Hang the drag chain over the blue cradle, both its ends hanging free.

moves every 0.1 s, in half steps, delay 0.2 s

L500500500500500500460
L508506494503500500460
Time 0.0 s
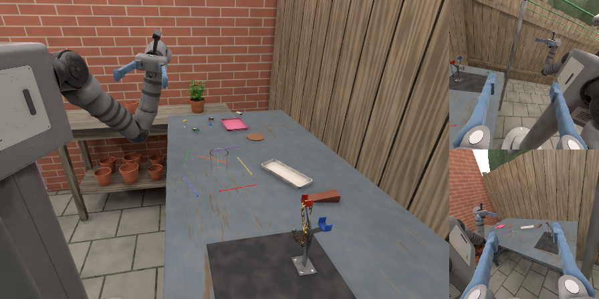C527 R410522297570507571571504429124e358600263 L436538434501516401401486497124e405605494

L524516487506498500460
L548530474513496501500
L573546459517492503460
L592558447523492502460e519478518
L606568439526490502460e529474516
L612572436528488502460e540470513
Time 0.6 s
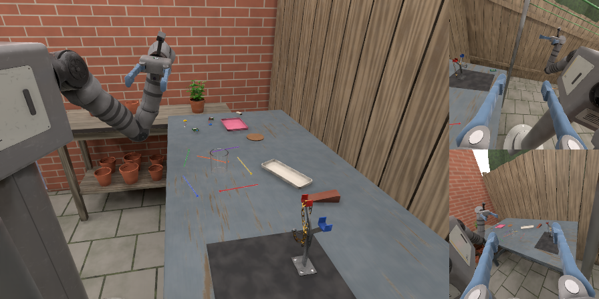C527 R410522297570507571571504429124e358600263 L442542431502521402401486495084e406604496

L616576434528488502460e548466510
L618576433530488501467e557464505
L620576433530486501500e564462497
L620576433530486501500e571462487
L619576434530486501500e575464477
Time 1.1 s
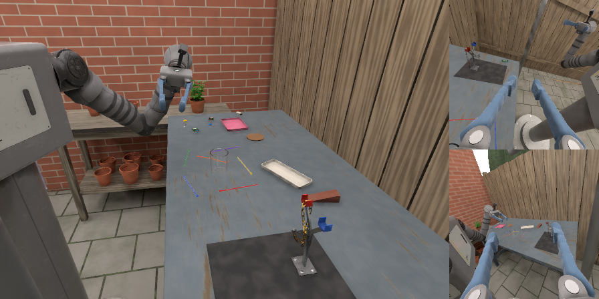C527 R410522297570507571571504429124e358600263 L463556418506538408402485487030e414598498

L619576434530486501500e577466469
L618574433530486501500e578466459
L619574431530486501500e581466450
L619574431530488501500e581466439
L619574431530488501500e581466431
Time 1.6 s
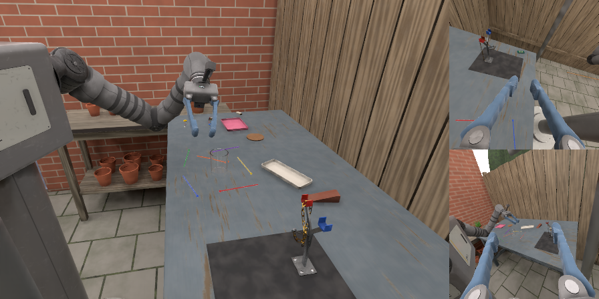C527 R410522297570507571571504429124e358600263 L486570405512556418403487477030e428591494

L618574433530488501500e578466422
L618574433530488501500e575464417
L618574433530488501500e572462408
L619572431530488501500e570456404
L618572433530488501500e569444403
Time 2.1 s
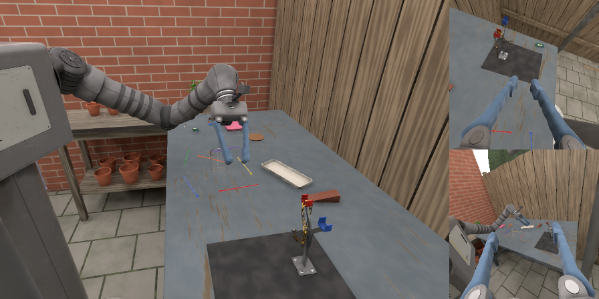C527 R410522297570507571571504429124e358600263 L509585392515571431405490469030e444584481

L615570433530488501500e568432404
L613568437528488500500e562426398
L601560444525488500500e551430399
L583548455521490498500e539438410
L559534468516492498500e527454432
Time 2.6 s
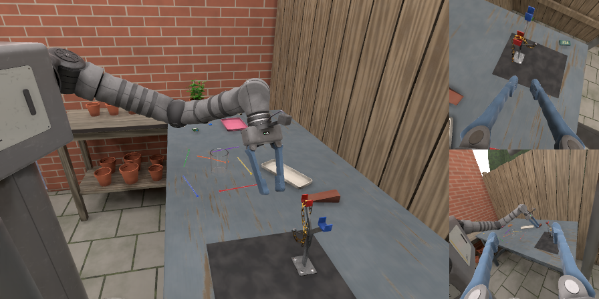C527 R410522297570507571571504429124e358600263 L531600379517583447408495461030e458573462

L539520480
L524510487
L513504493503498497500
L507504496
hold
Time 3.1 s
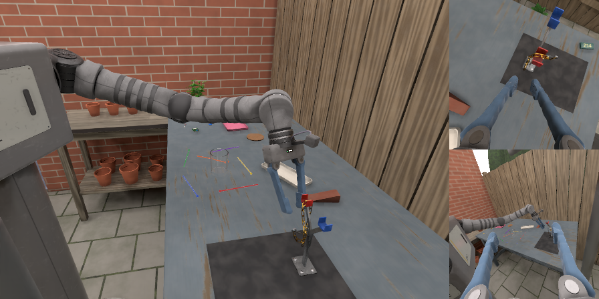C527 R410522297570507571571504429124e358600263 L543607373519588457410499457030e463564449

hold
hold
L500502497
L504512490
L508524480
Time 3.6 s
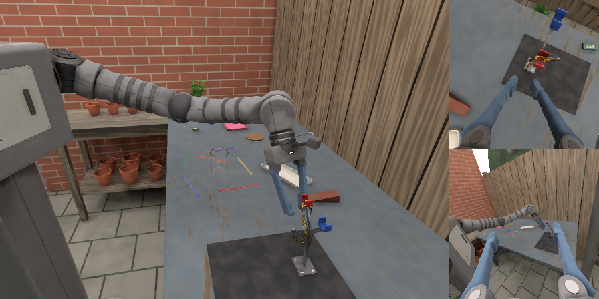C527 R410522297570507571571504429124e358600263 L544607372521588458410500457030e463564448

L511536472
L512540464
L514544466500502500500
L513544463
L514540469
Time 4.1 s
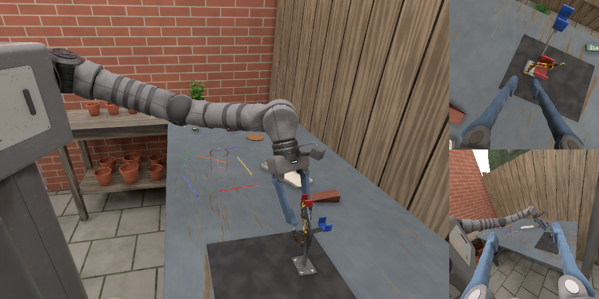C527 R410522297570507571571504429124e358600263 L546612368520588457410500457030e463564443

L511532474
L508520483
hold
hold
L500502500500500500470
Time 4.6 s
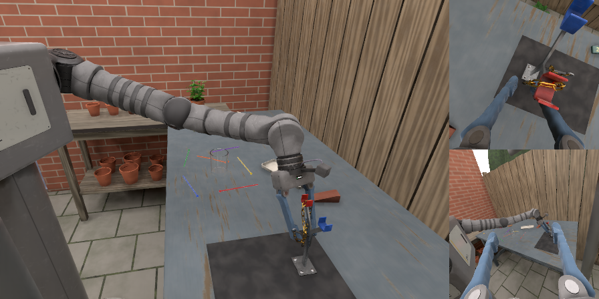C527 R410522297570507571571504429124e358600263 L548619362520588457409500458030e463563433

hold
hold
L500500500
hold
hold
hold
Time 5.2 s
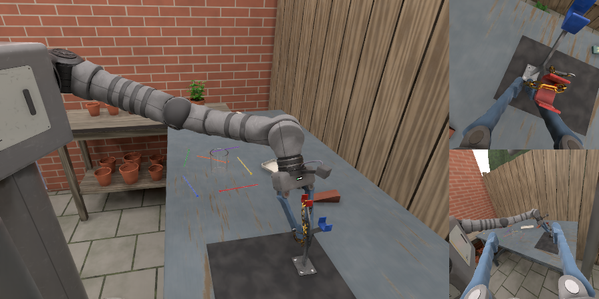C527 R410522297570507571571504429124e358600263 L548619362520588457409500458006e463563433

hold
L492488517
L482476539
L473460566
L465446580
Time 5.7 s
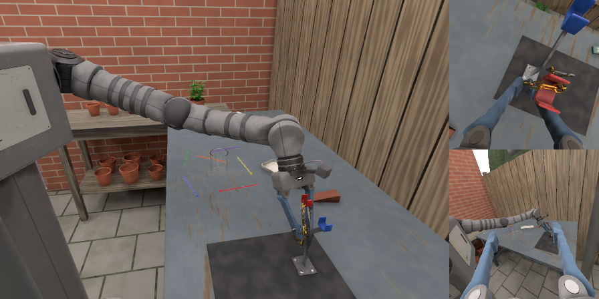C527 R410522297570507571571504429124e358600263 L548619363520588457409500458006e463563433

L466424573
L473400557e504474573
L482378533e512450539
L490362510e517434514
L494358489499500501500
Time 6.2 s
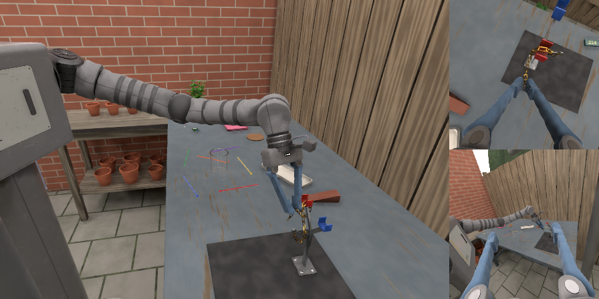C527 R410522297570507571571504429124e358601263 L543610374521588457410501457006e463565452

L495358470497498500500
L493368449494498497500
L492378434493496496500
L490388421489496495500
L490398412487494493500
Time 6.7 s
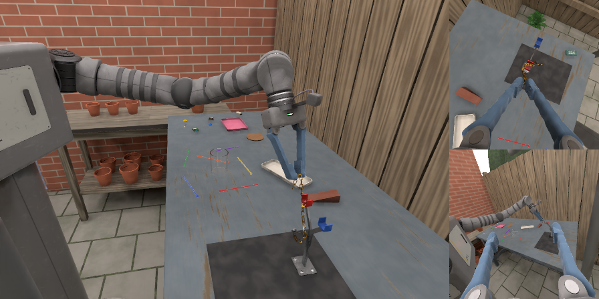C527 R410522297570507571571504429124e358600263 L541581373521588456410500457006e466551452

L493424407484494493500e503482445
L497454402481494490500e499500449
L501496404480494489500e496526460
L507530412479494488500
L509560433477496486500
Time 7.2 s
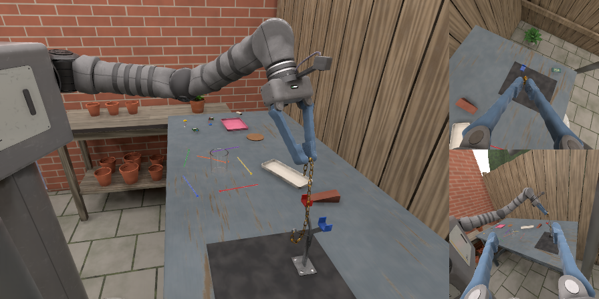C527 R410522297570507571571504429124e358600263 L539563357526583450411500454006e468544442

L511578455479498488500
L508576477480498489500
L507564490484500493500
L504542496489500495500
hold
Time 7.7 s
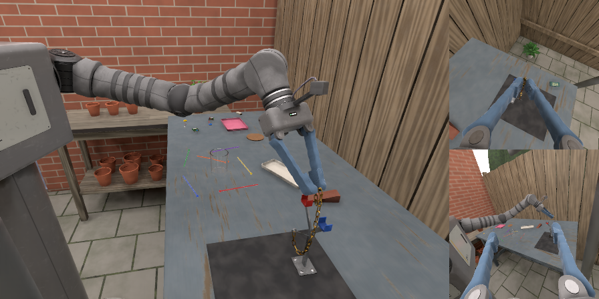C527 R410522297570507571571504429124e358600263 L541573344533573440413500452006e465556439

hold
hold
hold
hold
hold
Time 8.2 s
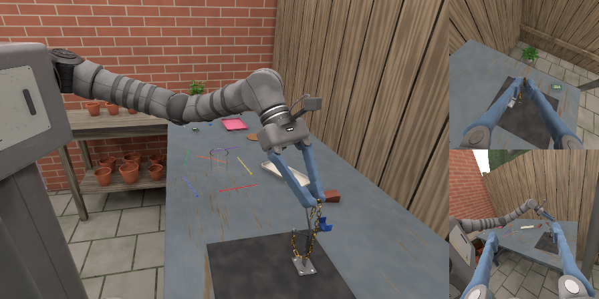C527 R410522297570507571571504429124e358601263 L541578343535569437413500451006e464563441

hold
hold
hold
hold
hold
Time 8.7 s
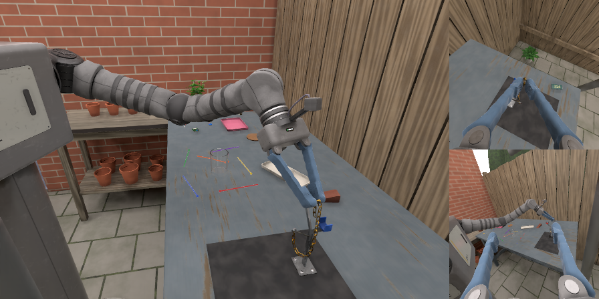C527 R410522297570507571571504429124e358600263 L541578343535569437413500451006e464563441

hold
hold
hold
hold
hold
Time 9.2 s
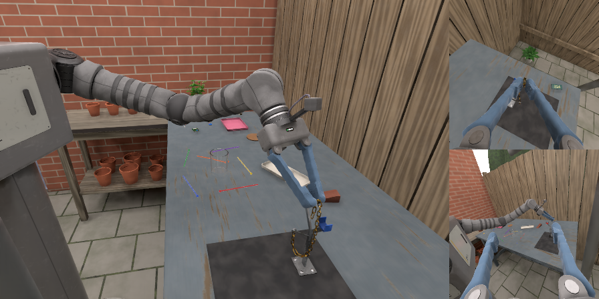C527 R410522297570507571571504429124e358600263 L541578343535569437413500452006e464563441

hold
hold
hold
hold
hold
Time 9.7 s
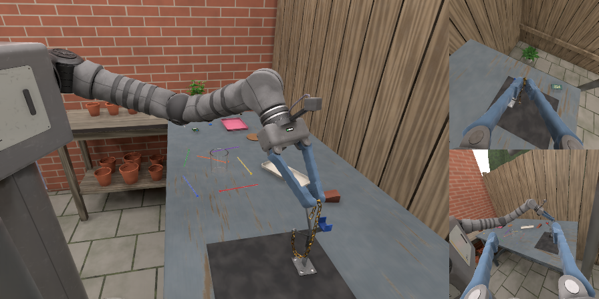C527 R410522297570507571571504429124e358600263 L541578343535569437413500452006e464563441

hold
hold
hold
hold
hold
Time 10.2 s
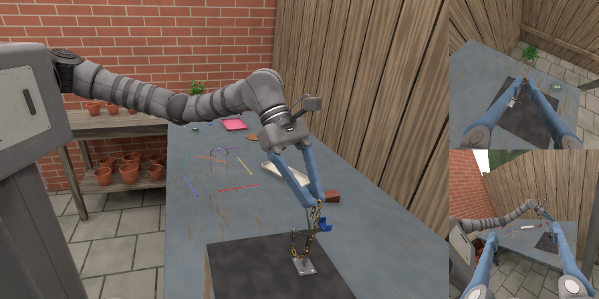C527 R410522297570507571571504429124e358600263 L541578343535569437413500452006e464563441

hold
hold
hold
hold
hold
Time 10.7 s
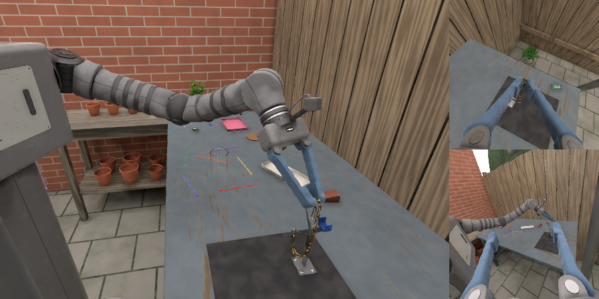C527 R410522297570507571571504429124e358600263 L541578343535569437413500452006e464563441

hold
hold
hold
hold
hold
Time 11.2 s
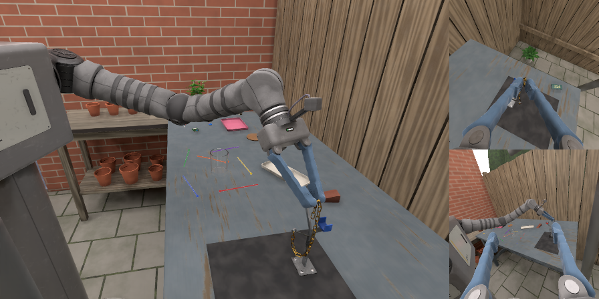C527 R410522297570507571571504429124e358600263 L541578343535569437413500452006e464563441

hold
hold
hold
hold
hold
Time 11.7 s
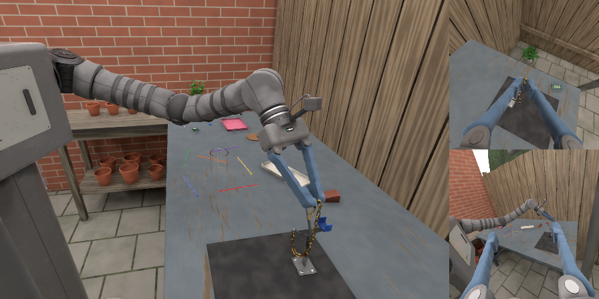C527 R410522297570507571571504429124e358600263 L541578343535569437413500452006e464563441

hold
hold
hold
hold
hold
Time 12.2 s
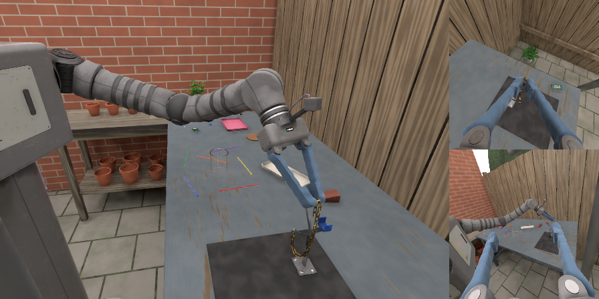C527 R410522297570507571571504429124e358600263 L541578343535569437413500452006e464563441

hold
hold
hold
hold
hold
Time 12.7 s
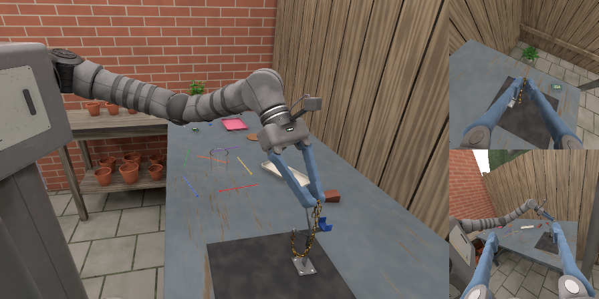C527 R410522297570507571571504429124e358600263 L541578343535569437413500452006e464563441

hold
hold
hold
hold
hold
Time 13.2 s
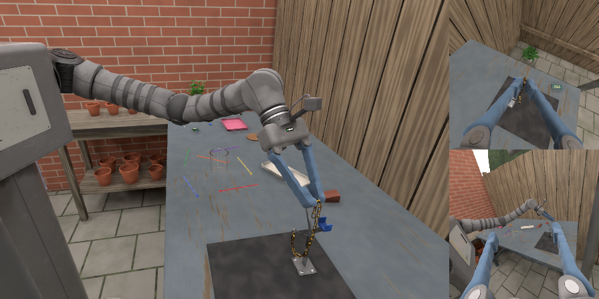C527 R410522297570507571571504429124e358600263 L541578343535569437413500452006e464563441

hold
hold
hold
hold
hold
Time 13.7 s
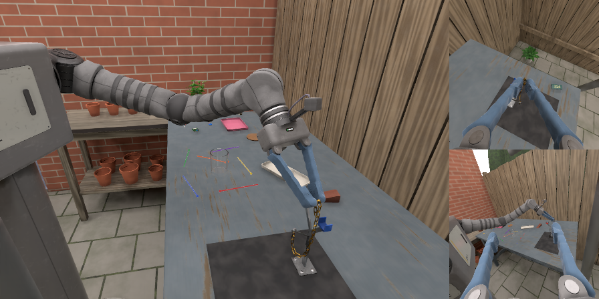C527 R410522297570507571571504429124e358600263 L541578343535569437413500452006e464563441

hold
hold
hold
hold
hold
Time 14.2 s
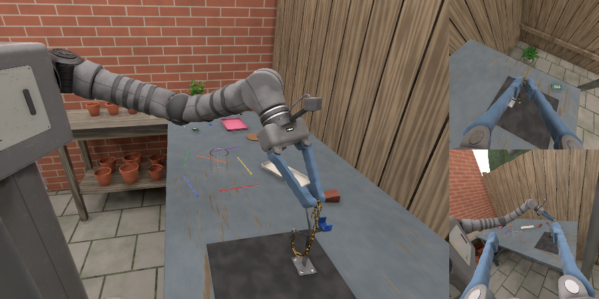C527 R410522297570507571571504429124e358600263 L541578343535569437413500452006e464563441

hold
hold
L520502505
L540506511
L558508515
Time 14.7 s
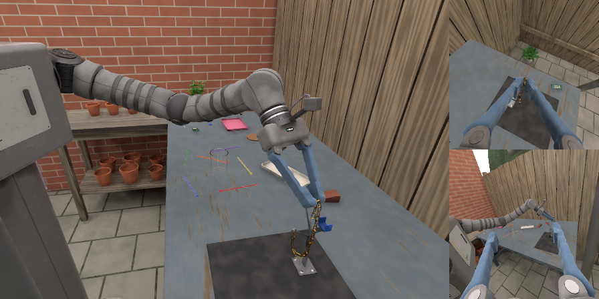C527 R410522297570507571571504429124e358600263 L541578343535569437413500452006e464563441

L568512516
L565520516
L557530513
L547544512501498499500
L534552508
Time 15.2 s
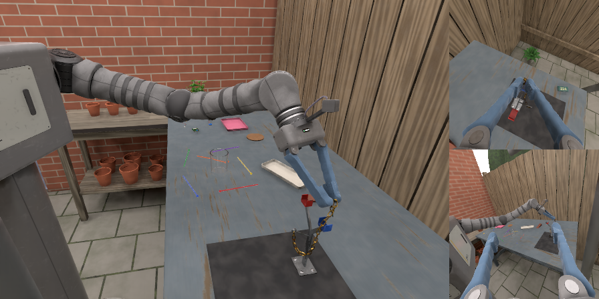C527 R410522297570507571571504429124e358600263 L550579345534569436412499452006e465558436

L527560507
L521562507
L517558505
L517548505
L511532503
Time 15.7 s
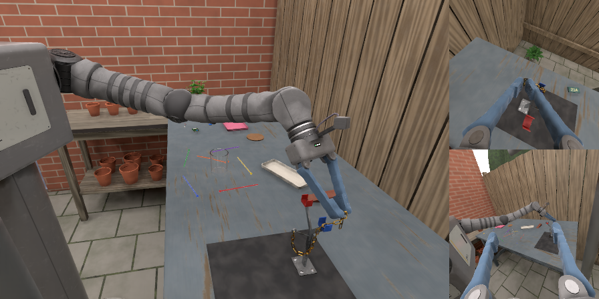C527 R410522297570507571571504429124e358600263 L558590347535569437413500452006e464557431

hold
hold
hold
hold
hold
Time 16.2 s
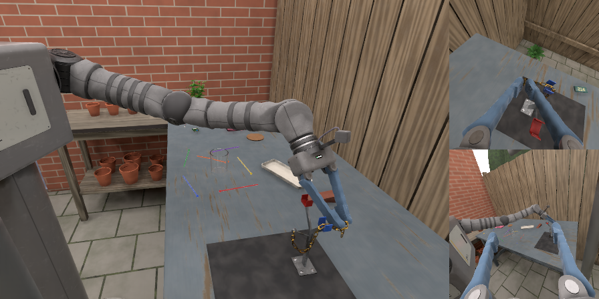C527 R410522297570507571571504429124e358600263 L560596348535569437413500451006e464558428

L500500500500500500518
hold
hold
hold
hold
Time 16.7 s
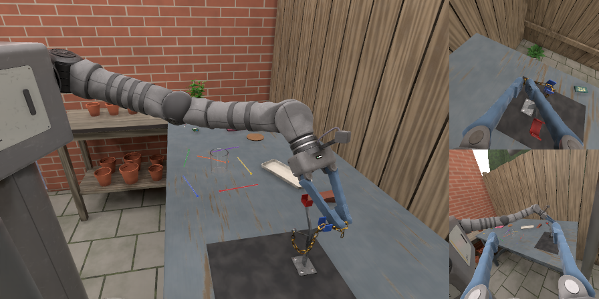C527 R410522297570507571571504429124e358600263 L561596348535569437413500451006e464558428

hold
L499496501
L497478509
L498454520500500500536
L495426531e509486537
